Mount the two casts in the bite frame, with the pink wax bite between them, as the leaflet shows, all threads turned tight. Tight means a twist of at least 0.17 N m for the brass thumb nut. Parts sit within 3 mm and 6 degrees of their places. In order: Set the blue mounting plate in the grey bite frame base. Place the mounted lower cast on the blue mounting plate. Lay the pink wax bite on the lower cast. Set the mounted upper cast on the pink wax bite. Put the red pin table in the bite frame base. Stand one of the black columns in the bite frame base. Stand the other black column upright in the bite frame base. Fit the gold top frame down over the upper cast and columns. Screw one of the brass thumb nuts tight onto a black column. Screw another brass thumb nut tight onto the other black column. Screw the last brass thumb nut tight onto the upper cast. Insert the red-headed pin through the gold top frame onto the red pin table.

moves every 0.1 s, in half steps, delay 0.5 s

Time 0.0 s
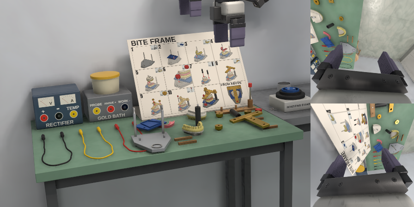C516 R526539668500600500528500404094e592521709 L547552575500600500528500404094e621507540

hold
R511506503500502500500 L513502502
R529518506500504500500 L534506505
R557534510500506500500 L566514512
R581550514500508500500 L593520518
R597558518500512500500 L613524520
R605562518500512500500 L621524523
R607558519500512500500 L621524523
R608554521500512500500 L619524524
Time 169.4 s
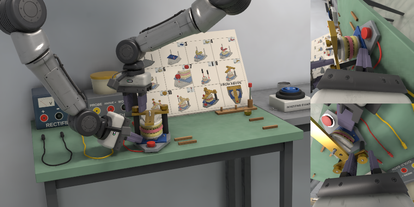C516 R479601597500600500401500515033e550519580 L481618579576548545459588475000e416521546

R501500502499380498500
R500500500497380499500
R500500500497380499500e487510587
R500500500500382500500
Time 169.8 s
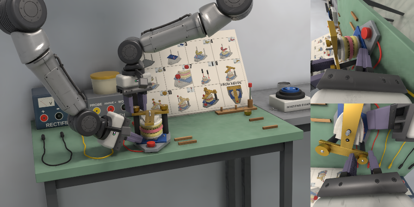C516 R479602597500600501426500433033e555525598 L481618579576548544459588475000e416520546

R501500502500382500500
R502500499500380500500
R501500502500380500500
R500500500499382498500e456496578
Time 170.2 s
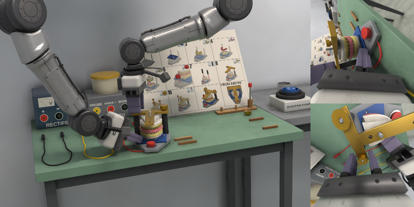C516 R479601597500600500505500400033e554528615 L481618579576548544459588475000e416520546

R500500500499382498500
R498500501498380501500
R500500500497380499500
R498500501500380500500
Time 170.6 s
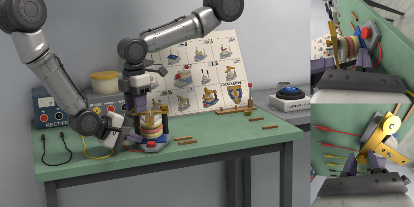C516 R479602597500600501580501440033e548529632 L481618579576548544459588475000e416520546

R500500500500382500500
R502500499499384498500
R500498500499386498500
R500498500500398500500e471488518
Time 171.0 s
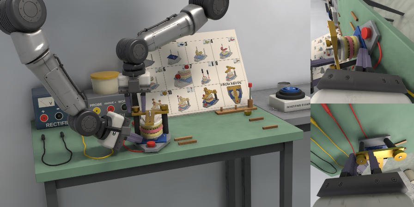C516 R479602597500600500597500524033e537526647 L481618579576548544459588475000e416521546

R500500500500410500482e511504495
R503500498499430498500e527510486
R500500500500448500500e522508487
R500500500500472500500
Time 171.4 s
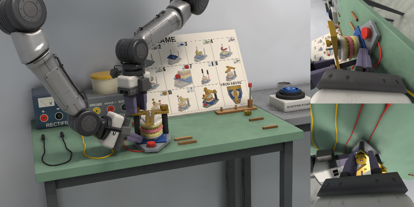C516 R479602597500600500545500589033e523521657 L481618579576548544459588475000e416521546

R500500500500490500500
hold
hold
hold
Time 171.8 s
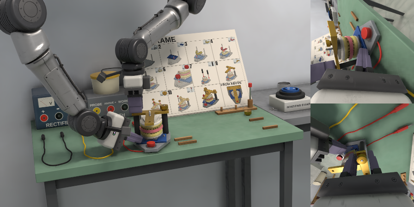C516 R479602597500600500493500600024e526522655 L481618579576548545459588475000e416520546

hold
R500500500500544500500
R500500500500590500500
R503500501500608500500e568524447
R503500501500608500500
R503500501500608500500
